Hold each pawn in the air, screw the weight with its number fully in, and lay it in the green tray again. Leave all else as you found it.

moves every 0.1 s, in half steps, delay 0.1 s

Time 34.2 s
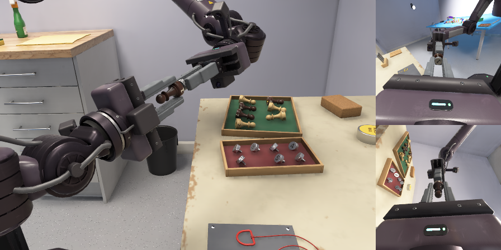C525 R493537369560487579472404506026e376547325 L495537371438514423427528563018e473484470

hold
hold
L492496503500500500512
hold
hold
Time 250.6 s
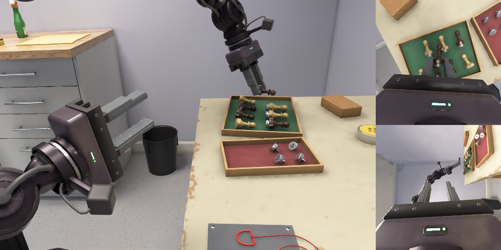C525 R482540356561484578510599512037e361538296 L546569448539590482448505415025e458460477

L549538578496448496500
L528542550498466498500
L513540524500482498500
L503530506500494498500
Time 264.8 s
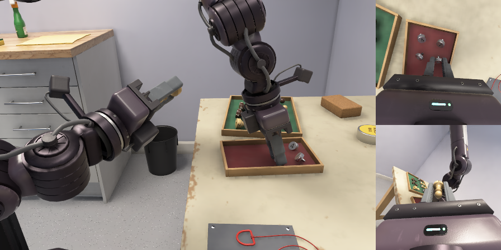C525 R492537370560485578547427450026e379518293 L542583383529596499512496401018e486467429

L492450501498508498500
L478442501495528495500
L462444500491552493500
L450446496487570490500
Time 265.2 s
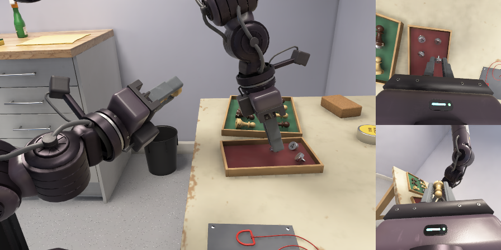C525 R492537370560485578547427450026e379518293 L539573383531595492496493400018e484462436

L446448494483578490500
L443450491483580490500e457500590
L443450489483580488500e456488565
L443448489483582488500e458478547
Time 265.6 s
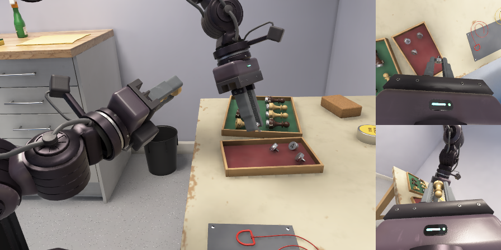C525 R492537370560485579547427450026e380518293 L527562381525590463440484421018e475461459

L440446493483584488500e462472532
L440446495481586488500e470470515
L442446495481586488500
L442446495483586488500
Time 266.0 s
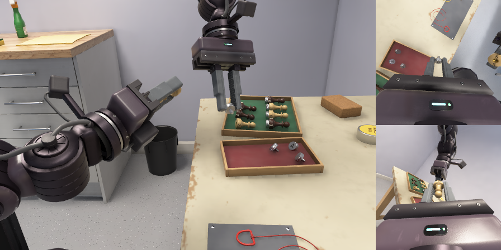C525 R492537370560485578547427450026e379518293 L514551379502582442404485475018e466454466

L440446493483586488500
L442448493483584488500
L444448493483580490500
L453462490489562493500
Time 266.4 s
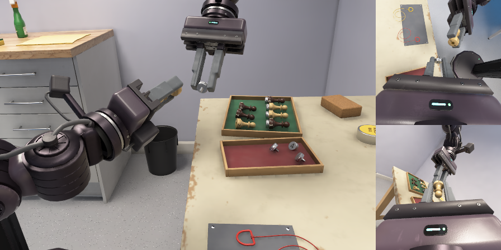C525 R492537370560485578547427450026e380518293 L502540378471575441408495539018e464448463

L467478488495536495500
L479490490496516498500
L487496490
L491500495
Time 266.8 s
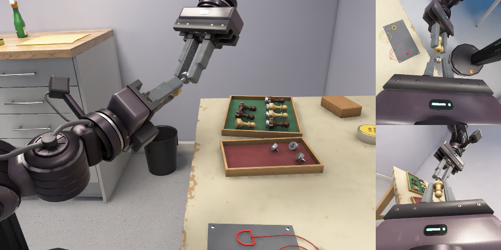C525 R492537370560485578547427450026e379518293 L496536375459573446421501561018e464445458

hold
L498498500
hold
hold
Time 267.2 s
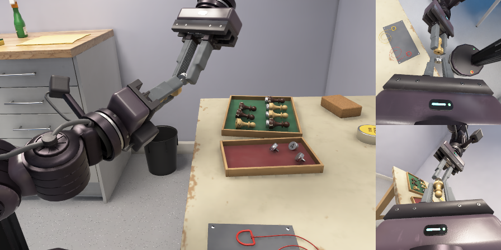C525 R492537370560485578547427450026e379518293 L496536375459573446420500561018e465445458

L495500495
L491502489500502502500
L491502489
L493500491
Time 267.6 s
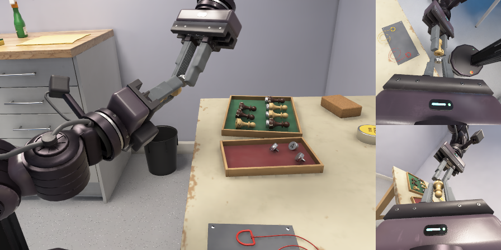C525 R492537370560485578547427450026e379518293 L495536373458573446421500561018e465445457

L493500495
L492498497
R496498502500500500500 L493498495
R496498500502500502500
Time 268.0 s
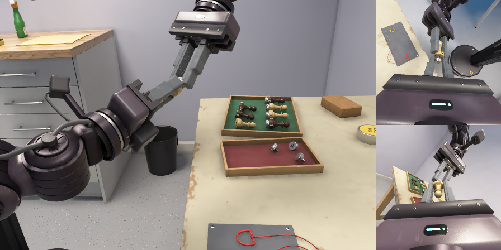C525 R492537370560485578547427450026e379518293 L494537372458573446421500561018e466445457

R496498502525494531500 L494498497498500500500
R498498502553486567500
R498498504567484584500
R498498504570484589500
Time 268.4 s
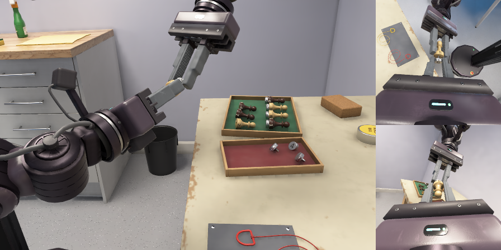C525 R492537369560485578569461439026e378521293 L494537372458573446421500561018e466446457

R498498504570482591500
R498498502572482591500
R498498504572484591500 L496498498
R498498504570484591500
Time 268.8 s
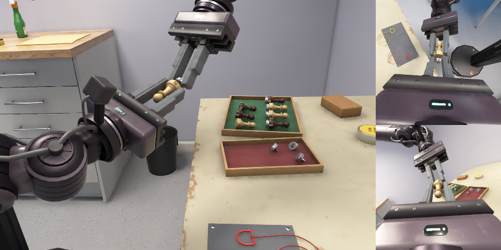C525 R492537369560484578575546452026e374528296 L494537372458572446421500562018e466446457

R498498504570482589500
R498498504570482589500
R498498504570482591500
R498498504570482591500
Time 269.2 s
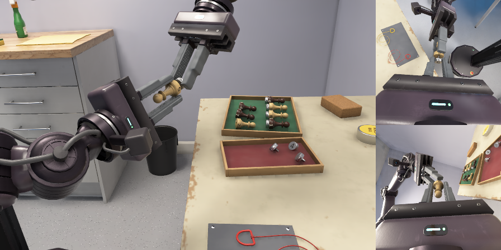C525 R492537369561484578526596499026e372535300 L494537372457572446421500562018e466446457

R496498504570482591500
R496498504570482591500
R498498504572482591500
R498498504570482589500
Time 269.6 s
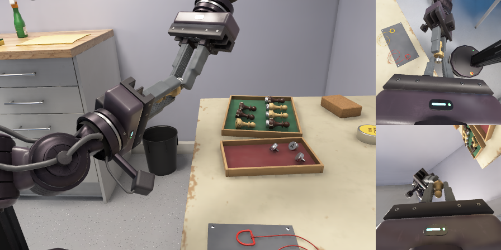C525 R492537369561485578459577548026e371541307 L494537372457572446421500561018e466446457

R498498504570482589500
R498498502570482589500
R498498502570482589500
R498498502570482591500
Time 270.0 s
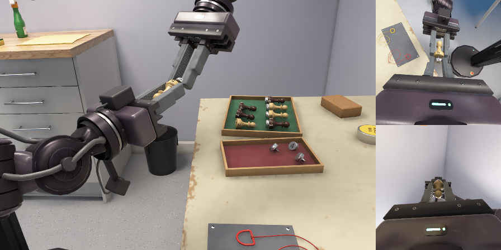C525 R492537369561485578422502562026e372546315 L494537372458572445421500561018e466446457

R498498504570482589500
R498498502570482589500
R498498502570482589500
R498498502568482587500e512496516 L498496502
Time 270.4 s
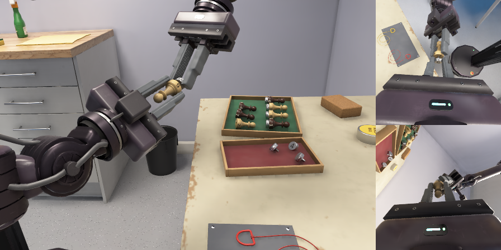C525 R492537369561485578442425531026e374548323 L494537372458572445421500561018e466446457

R496498502546488558500 L501496506
R496500500518496522500 L501496506
R496500500
L502496504
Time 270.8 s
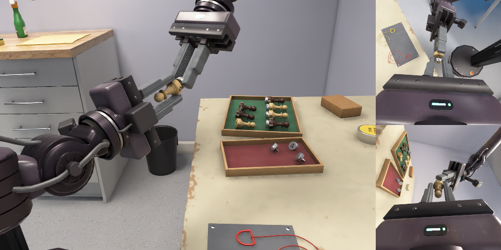C525 R492537370561485578471404504026e375548326 L494537372457572446421500562018e466446457

hold
hold
L496498500
hold
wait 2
